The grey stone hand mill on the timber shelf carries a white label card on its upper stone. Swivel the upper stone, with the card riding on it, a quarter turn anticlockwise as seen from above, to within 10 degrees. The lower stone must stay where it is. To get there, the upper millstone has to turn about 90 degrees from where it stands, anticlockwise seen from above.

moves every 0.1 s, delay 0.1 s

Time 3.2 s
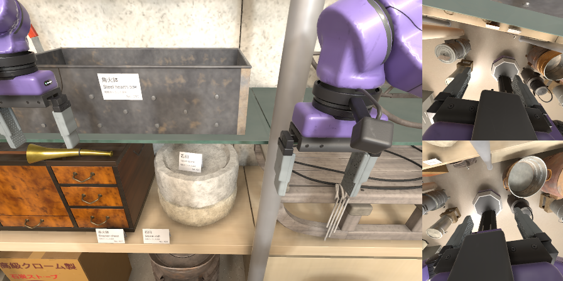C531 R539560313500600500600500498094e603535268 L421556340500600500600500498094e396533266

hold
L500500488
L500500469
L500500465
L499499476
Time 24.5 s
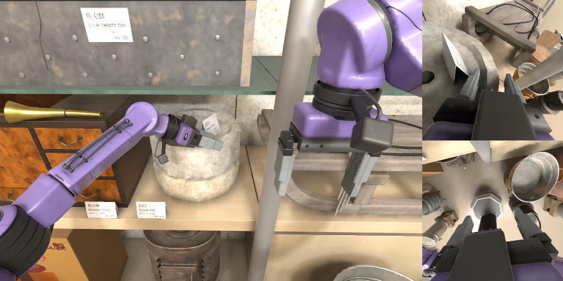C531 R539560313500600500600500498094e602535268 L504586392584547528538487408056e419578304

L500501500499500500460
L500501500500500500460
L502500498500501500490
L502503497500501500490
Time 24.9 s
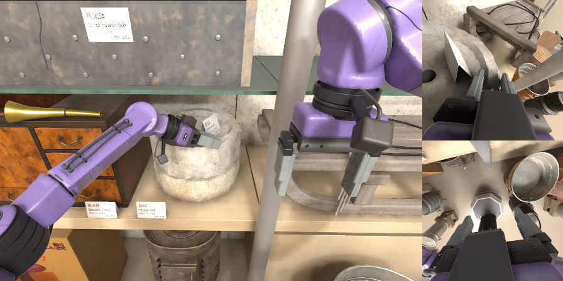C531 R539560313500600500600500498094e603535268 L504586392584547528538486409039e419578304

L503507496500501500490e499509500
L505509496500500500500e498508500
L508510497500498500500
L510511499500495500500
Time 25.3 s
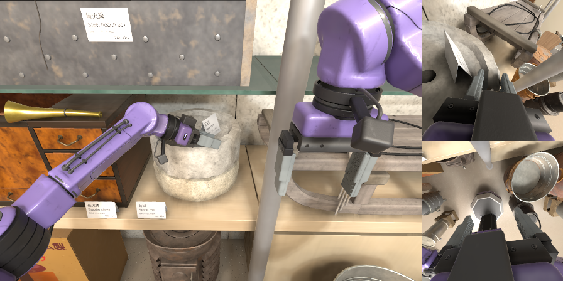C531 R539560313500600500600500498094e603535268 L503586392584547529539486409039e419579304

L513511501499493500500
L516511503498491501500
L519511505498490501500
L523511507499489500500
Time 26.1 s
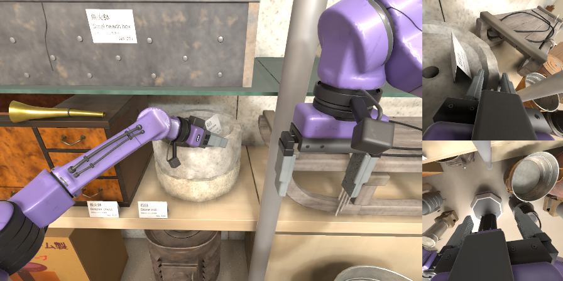C530 R539560314500600500600500498094e604536269 L508586396576547545556487419039e420576305

L525511516500487500500
L523511515499487500500e519491503
L521511515499488500500
L519512515499488500500
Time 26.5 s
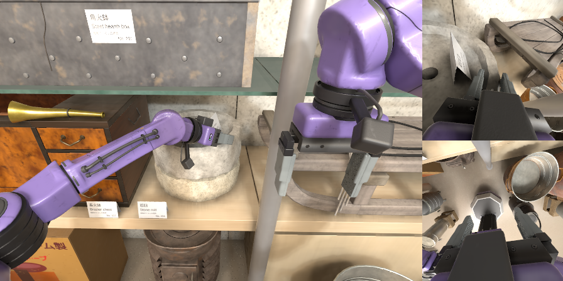C530 R539560314500600500600500498094e604536269 L512586400569546556568487427039e423571305

L518512514500490500500
L517512513500492500500
L515512511499495501500
L512511508
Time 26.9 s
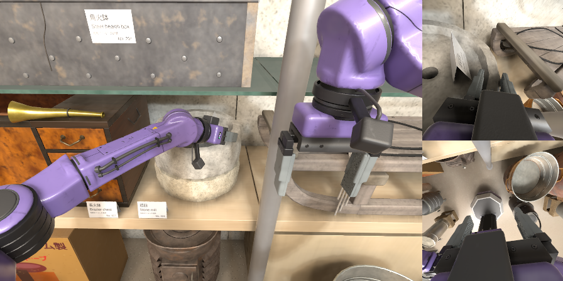C530 R539560314500600500600500498094e604536269 L515586403561546565577486438039e427567305

L509508504499501500500
L506506502500504500500
L503503499500507500500
L501500496503507502518
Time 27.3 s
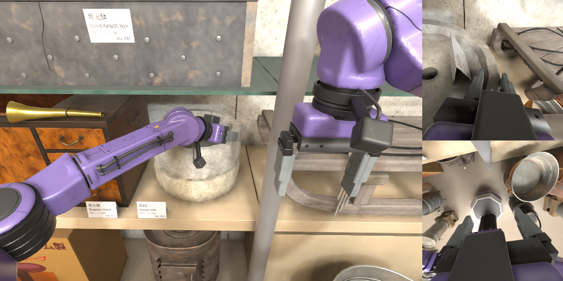C530 R539560314500600500600500498094e603535269 L515586403560547565578486438039e427567305

L500497494508503507500
L498496492509500508500
L497496496506499505500
L497499499
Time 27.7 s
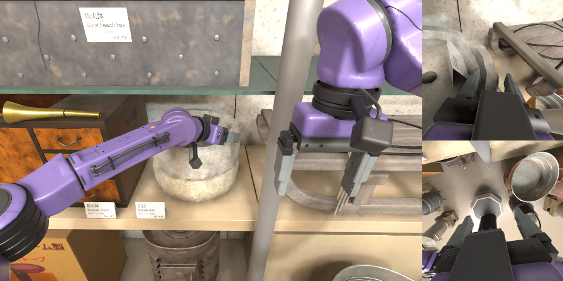C530 R538560313500600500600500498094e602535268 L514585401561546565575494434057e424566303

hold
hold
hold
hold
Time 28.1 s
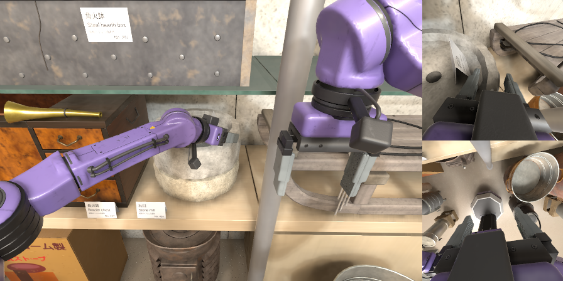C531 R538560313500600500600500498094e602535268 L513585401560546566575496434057e423565303

L502500500
hold
hold
hold
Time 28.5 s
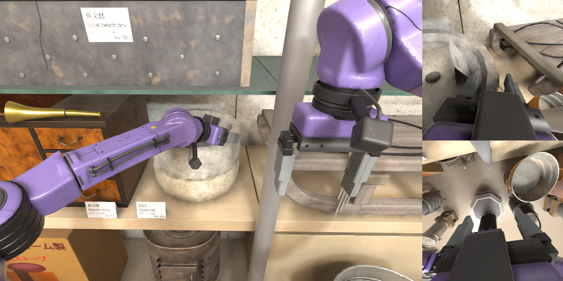C531 R539560313500600500600500498094e602535268 L514585401560546565575496434057e424565303

hold
L499493499504500495500
L498487496507500492500
L499485484506500493500e480493493
L501488471e479486490
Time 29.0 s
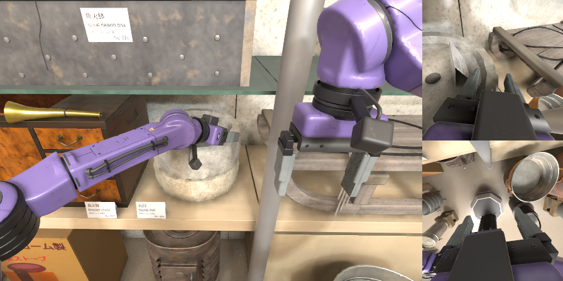C531 R539560313500600500600500498094e602535268 L514583400561542567575495434057e421564302

L503492460500500500500e479481487
L503493455499499502537e479481486
L501495451
L500496450499499502500
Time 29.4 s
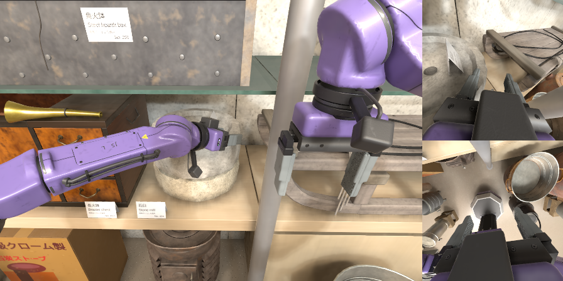C530 R539560313500600500600500498094e602535268 L514579388563538568575495434057e413558298

L498497450
L498497451499500502500
L498498455499500502500
L498499461499499502500e487495490
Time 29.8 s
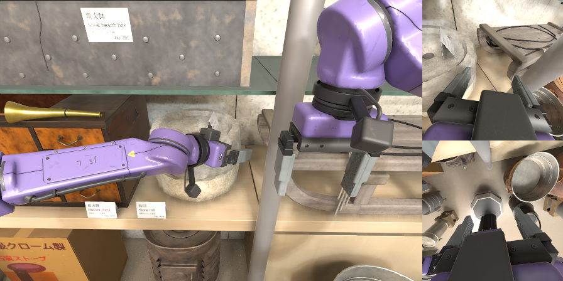C531 R539560313500600500600500498094e602535268 L513577369561539569576496435094e405554292

L499500475
L499500488
L500500498
hold
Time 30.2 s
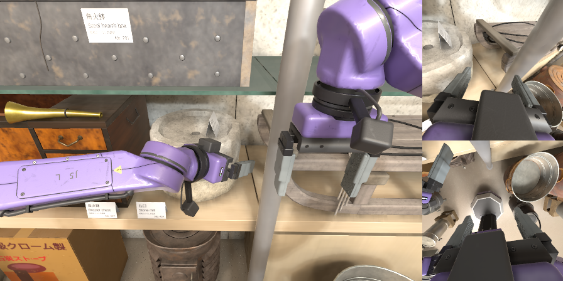C530 R539560313500600500600500498094e603535268 L513577359560540569577497436094e402553290

hold
hold
hold
hold
